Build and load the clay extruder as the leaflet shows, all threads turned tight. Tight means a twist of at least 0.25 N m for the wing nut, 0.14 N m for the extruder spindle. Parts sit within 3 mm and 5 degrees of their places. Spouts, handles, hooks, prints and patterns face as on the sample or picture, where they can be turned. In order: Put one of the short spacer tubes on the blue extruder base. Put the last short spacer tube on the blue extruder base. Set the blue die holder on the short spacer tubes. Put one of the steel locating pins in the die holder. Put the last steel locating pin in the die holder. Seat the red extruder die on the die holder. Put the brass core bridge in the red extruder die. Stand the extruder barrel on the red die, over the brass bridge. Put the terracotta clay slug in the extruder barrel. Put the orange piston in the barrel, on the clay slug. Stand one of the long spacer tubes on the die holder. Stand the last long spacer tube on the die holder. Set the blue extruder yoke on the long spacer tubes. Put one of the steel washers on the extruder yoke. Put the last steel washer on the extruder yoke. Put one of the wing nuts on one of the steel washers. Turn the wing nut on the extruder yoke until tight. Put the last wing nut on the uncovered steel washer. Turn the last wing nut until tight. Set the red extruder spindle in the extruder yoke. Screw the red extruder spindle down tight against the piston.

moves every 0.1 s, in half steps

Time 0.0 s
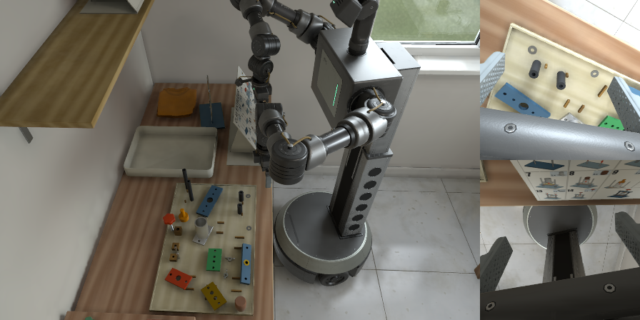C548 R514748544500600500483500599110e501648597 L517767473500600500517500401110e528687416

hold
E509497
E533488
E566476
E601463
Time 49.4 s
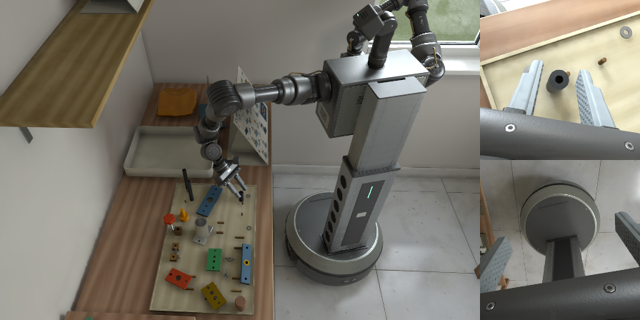C548 R629770635500600500598500520110e681671649 L495802477556573460442500418036e480694496

L500524500
hold
L502504500
hold
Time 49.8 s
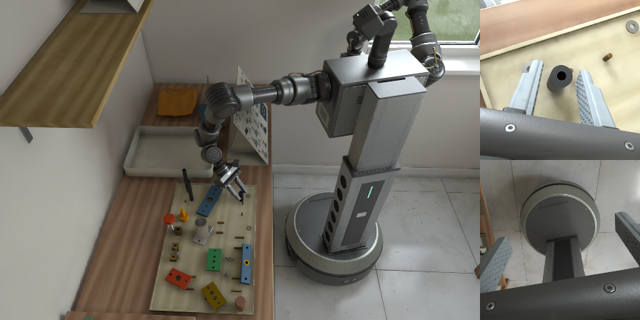C548 R629770635500600500598500520110e681671649 L495805477555573460442500418036e479697497

hold
hold
L500498500500500500497
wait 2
L500500500
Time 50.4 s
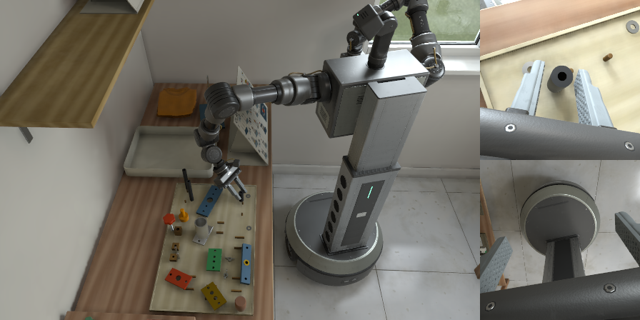C548 R629770635500600500598500520110e681671649 L495805477555573460442500418033e479696497

L500500500500500500497
hold
L500500500500500500497
hold
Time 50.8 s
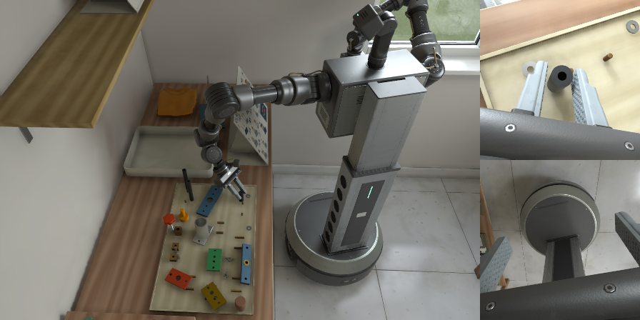C548 R629770635500600500598500520110e681671649 L495805477555573460442500418027e479696497

L500500500500500500497
hold
L500500500500500500497
hold
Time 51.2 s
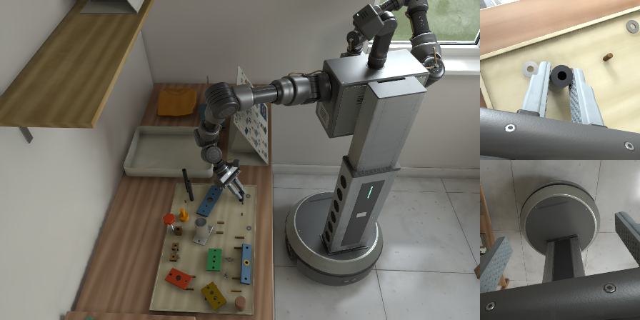C548 R629770635500600500598500520110e681671649 L495805477555573460442500418021e479697497

L502500500500500500497
hold
L500500500500500500497
hold
L500500500500500500497
L500500500500500500497
L500500500500500500497
L500500500500500500497
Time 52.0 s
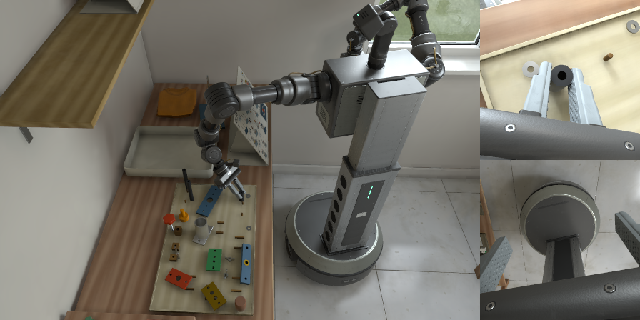C548 R629770635500600500598500520110e681671649 L495805478556573460442500418019e479697497

L500500500500500500497
L500496500500500500497
L500484502500500500497
L497470506500500500497
L491460513506506497497
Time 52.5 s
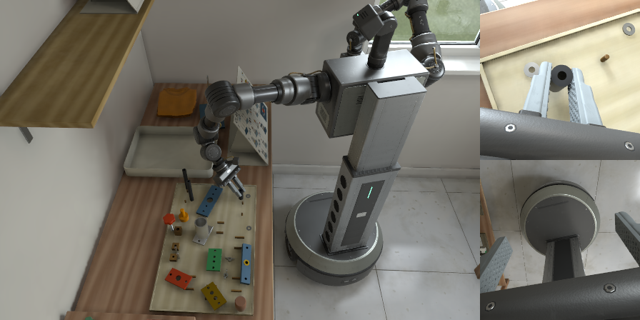C548 R629770635500600500598500520110e681671649 L495802478556573460442500419019e480694497

L484456523513512493497
L481460528521518490497
L481466530525522488497
L481472530527526487497
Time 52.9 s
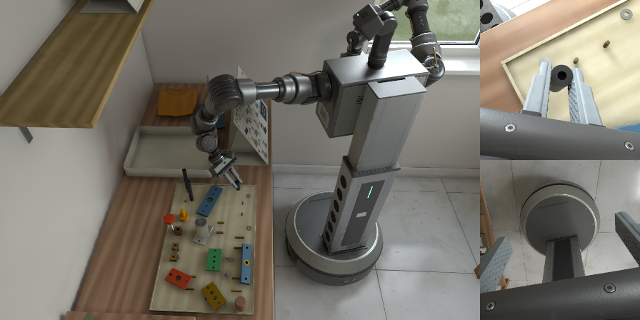C548 R629770635500600500598500520110e681671649 L491794484556575464432516428019e482688497

L479474534529528487497
L478474536531528487497
L479476534529526489497
L480478536529526489497
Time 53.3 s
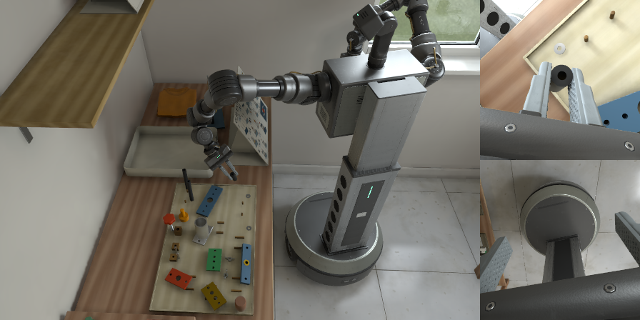C548 R629770635500600500598500520110e681671649 L487789491556577469422535448019e483685499

L480478536529526489497
L480478538531528491497
L480480538531528491497
L480480538531528491497
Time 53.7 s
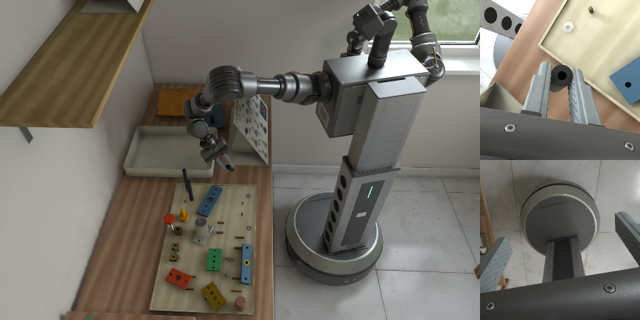C548 R629770635500600500598500520110e681671649 L483785498556579474418548469019e483682500

L480480538529528493497e498482522
L480480538529528493497e500478524
L480480540531528493497
L480482540531528493497
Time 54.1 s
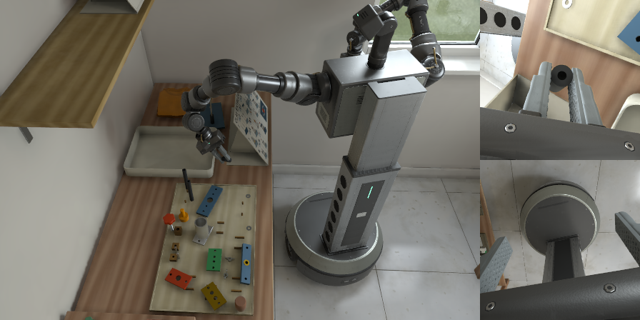C548 R629770635500600500598500520110e681671649 L478781506555581481417556500019e483678505

L482482538531528495497
L482482538531528495497
L482482540530528497497
L484482543530528497497
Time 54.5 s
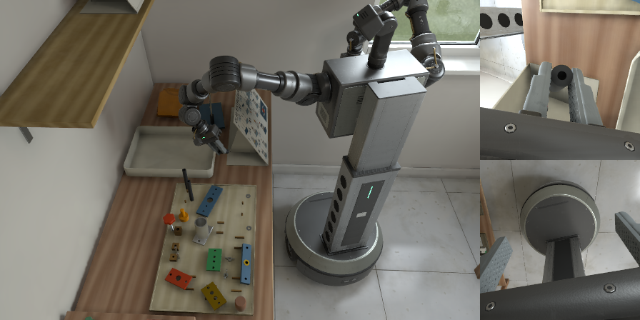C548 R629770635500600500598500520110e681671649 L475777514555583487422556528019e483676507

L484482543528528497497
L484482543530528497497
L482484540530528499497
L482484540530528499497
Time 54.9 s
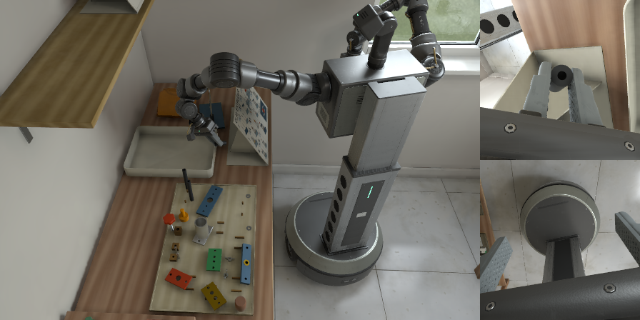C548 R629770635500600500598500520110e681671649 L471774523554584493431549554019e483675509

L484484541530528499497
L486484543530530501497
L486484543530530503497
L486484543530528503497
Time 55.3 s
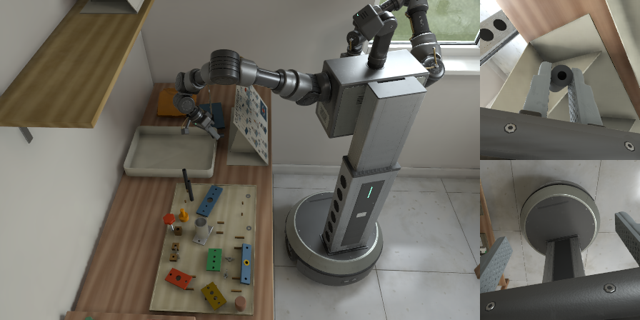C548 R629770635500600500598500520110e681671649 L468771531553585500444535575019e483673511

L486484543530528501497
L486484543530530503497
L486484543530530505497
L486484543530528505497
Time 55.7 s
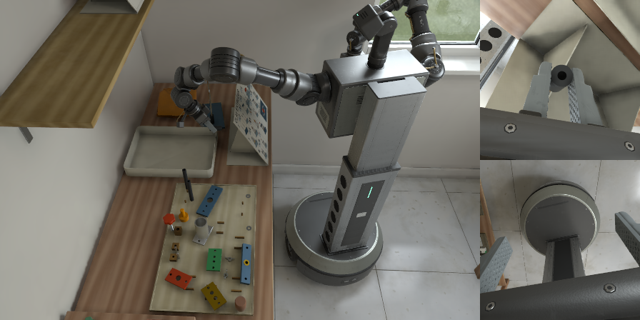C548 R629770635500600500598500520110e681671649 L466768539552585506459519589019e483672513

L488484545530528505497
L490486543528528505497
L488486545529530507497
L488486545529530507497
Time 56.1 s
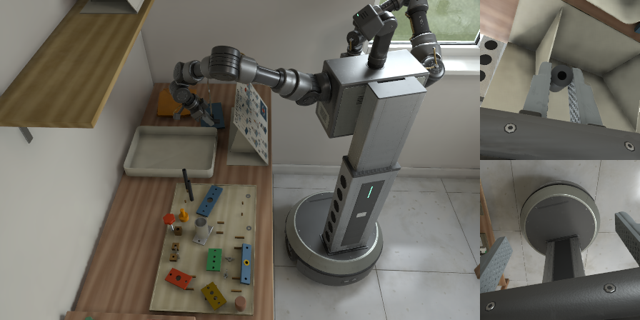C548 R629770635500600500598500520110e681671649 L463765549550585513480496598019e483671514

L490484545529530509497
L490484543529528509497
L490484543529528509497
L490486545527528511497
